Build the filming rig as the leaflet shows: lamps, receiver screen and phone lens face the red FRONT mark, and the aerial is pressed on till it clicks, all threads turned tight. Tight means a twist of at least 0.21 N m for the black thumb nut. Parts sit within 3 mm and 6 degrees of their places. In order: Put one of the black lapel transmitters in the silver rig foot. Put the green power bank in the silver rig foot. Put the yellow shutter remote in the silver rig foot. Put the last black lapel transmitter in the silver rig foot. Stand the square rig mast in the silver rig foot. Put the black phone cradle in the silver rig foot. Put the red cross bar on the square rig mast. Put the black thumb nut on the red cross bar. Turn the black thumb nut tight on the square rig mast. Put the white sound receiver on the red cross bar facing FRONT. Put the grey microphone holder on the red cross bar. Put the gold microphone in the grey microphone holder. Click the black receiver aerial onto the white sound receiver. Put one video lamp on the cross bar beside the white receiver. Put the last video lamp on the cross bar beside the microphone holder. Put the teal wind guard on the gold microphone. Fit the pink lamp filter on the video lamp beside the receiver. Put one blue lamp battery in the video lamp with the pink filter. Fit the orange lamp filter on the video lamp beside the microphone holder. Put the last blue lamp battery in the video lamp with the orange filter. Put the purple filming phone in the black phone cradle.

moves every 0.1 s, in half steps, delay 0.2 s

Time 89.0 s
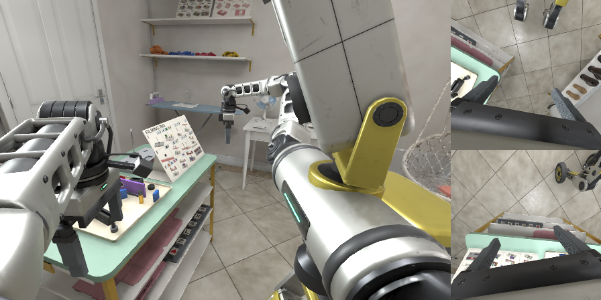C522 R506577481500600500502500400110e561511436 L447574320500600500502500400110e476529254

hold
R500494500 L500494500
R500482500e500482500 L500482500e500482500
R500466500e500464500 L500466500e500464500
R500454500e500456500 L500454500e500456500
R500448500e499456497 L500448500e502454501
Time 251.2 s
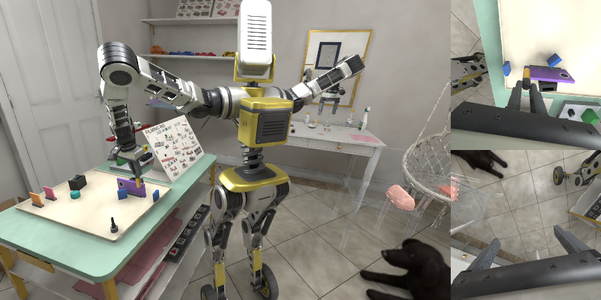C522 R660558562500600500409500459110e640490494 L411604441509598518410500543017e433500388

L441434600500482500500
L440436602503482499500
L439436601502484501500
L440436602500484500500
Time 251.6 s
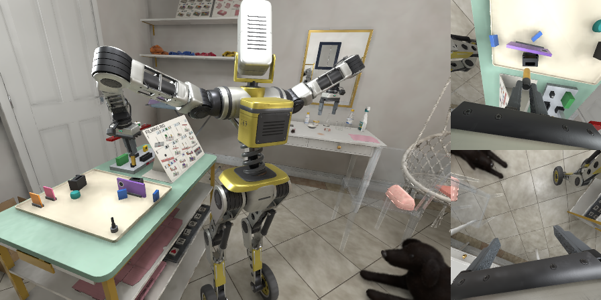C522 R660558562500600500409500459110e640491494 L399588461507598519405500532017e427502392

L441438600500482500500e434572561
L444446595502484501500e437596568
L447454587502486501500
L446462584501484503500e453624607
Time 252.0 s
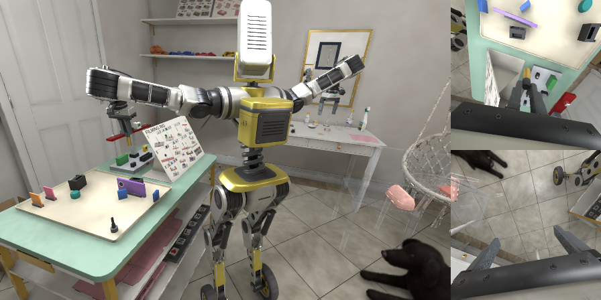C522 R660558562500600500409500459110e640490494 L386574483505598519402501520017e413514404

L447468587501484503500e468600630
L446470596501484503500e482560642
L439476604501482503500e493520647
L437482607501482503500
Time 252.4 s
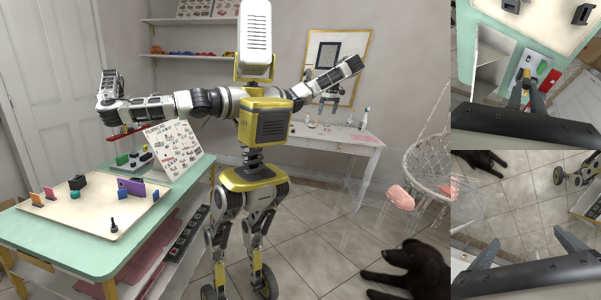C522 R660558562500600500409500459110e640490494 L375566502503598521400501508017e403538427

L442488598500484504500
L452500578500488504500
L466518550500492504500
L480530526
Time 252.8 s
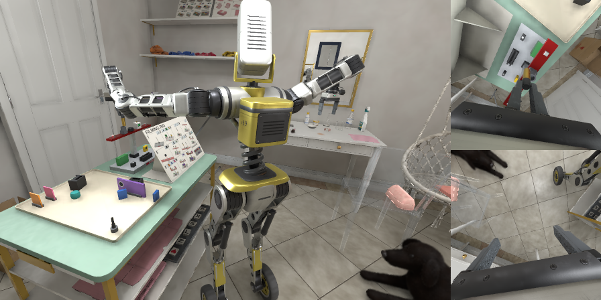C522 R660558562500600500409500459110e640490494 L363563524501598520400502495017e404538459

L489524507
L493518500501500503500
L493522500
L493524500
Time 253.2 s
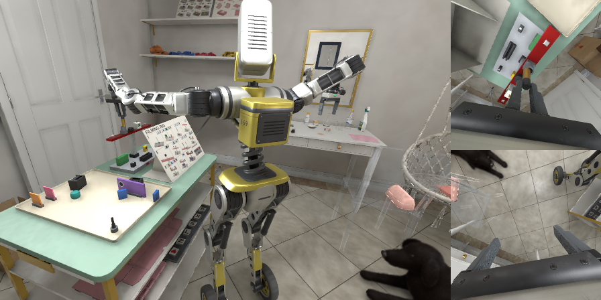C522 R661558562500600500409500459110e640490494 L360566529499598521400501493017e407535468

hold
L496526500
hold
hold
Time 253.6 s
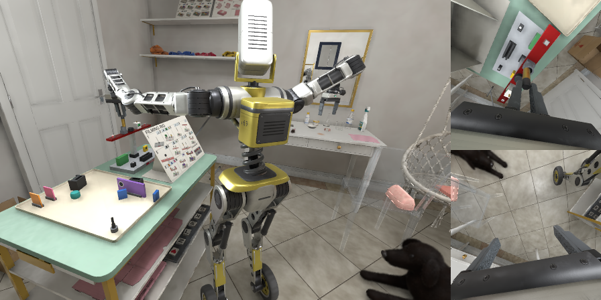C522 R661558562500600500409500459110e640490494 L360566529499598521400500492017e406536468

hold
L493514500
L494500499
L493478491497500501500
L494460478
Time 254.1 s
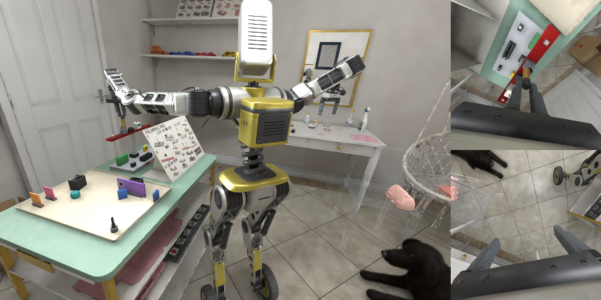C522 R660558562500600500409500459110e640491494 L360566529499598521400500492017e406535468

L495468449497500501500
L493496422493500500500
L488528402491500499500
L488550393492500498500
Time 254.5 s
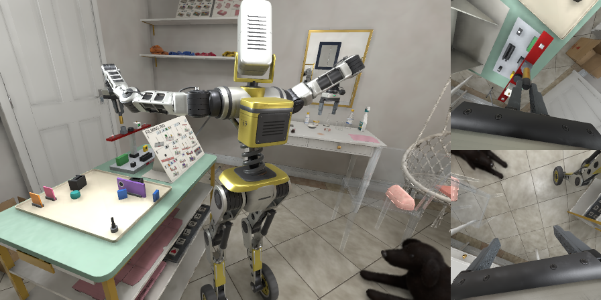C522 R660558562500600500409500459110e640490494 L359560524498598519400500492017e405534464

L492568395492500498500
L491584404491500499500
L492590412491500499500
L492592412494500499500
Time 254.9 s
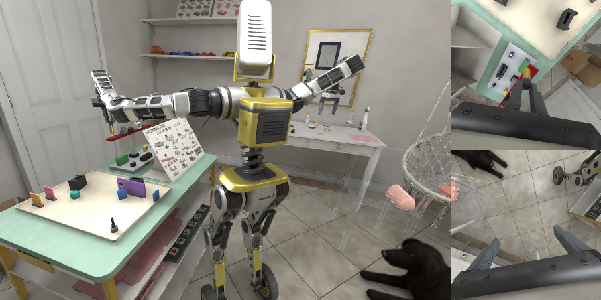C522 R660558562500600500409500459110e640490494 L356571501499599513400500492017e402540443

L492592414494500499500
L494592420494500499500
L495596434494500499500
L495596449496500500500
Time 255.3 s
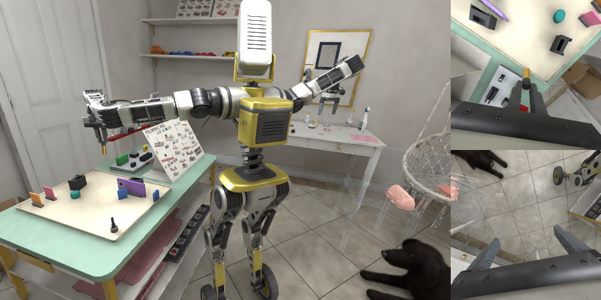C522 R660558562500600500409500459110e640490494 L354591482499600507400500492017e404540425

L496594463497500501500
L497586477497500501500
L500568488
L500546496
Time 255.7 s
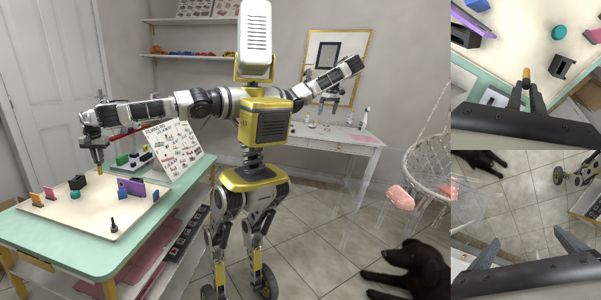C522 R660558562500600500409500459110e640490494 L353613470500600504400500492017e405541420

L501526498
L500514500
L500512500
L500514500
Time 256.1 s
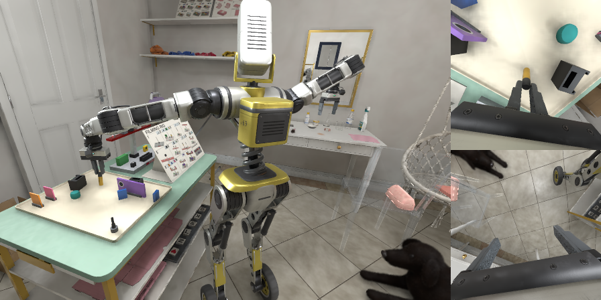C522 R660558562500600500409500459110e640490494 L353624468500600503400500492017e405546422

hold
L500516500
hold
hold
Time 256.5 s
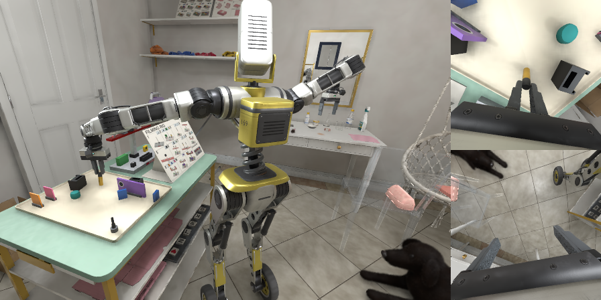C522 R661558562500600500409500459110e640490494 L353624468500600503400500492017e405546423

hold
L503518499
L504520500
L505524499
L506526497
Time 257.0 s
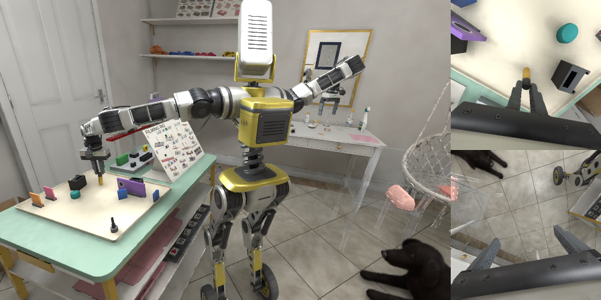C522 R661558562500600500409500459110e640490494 L353624468499600503400500492017e405546423

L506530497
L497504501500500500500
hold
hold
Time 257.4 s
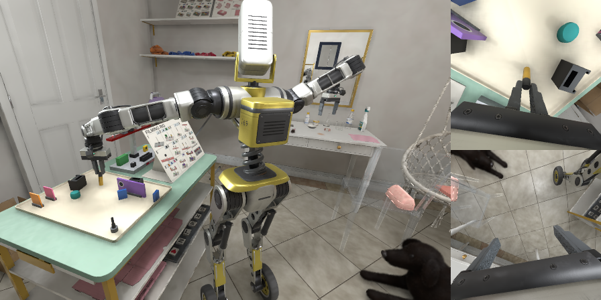C522 R661558562500600500409500459110e640490494 L353624469498600504400499492017e405546422

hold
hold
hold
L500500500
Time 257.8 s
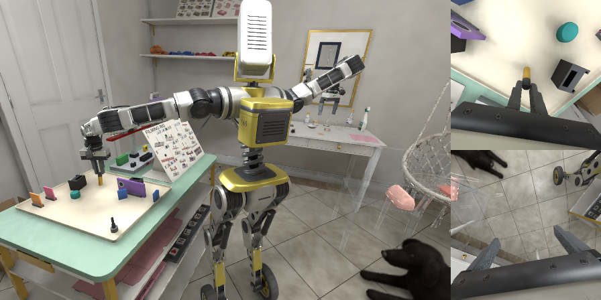C522 R660558562500600500409500459110e640491494 L353624469498600504400499492017e405546422

hold
hold
hold
L500502500500500500513
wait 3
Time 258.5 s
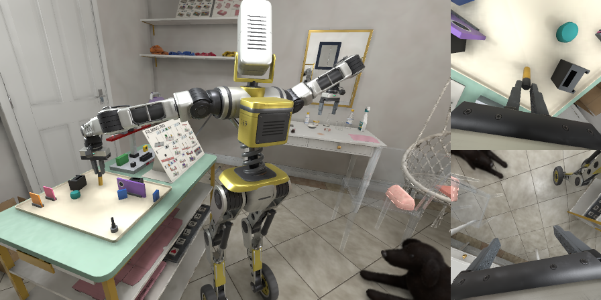C522 R660558562500600500409500459110e640490494 L353624469498600504400499492030e405545422

hold
hold
hold
L500488500
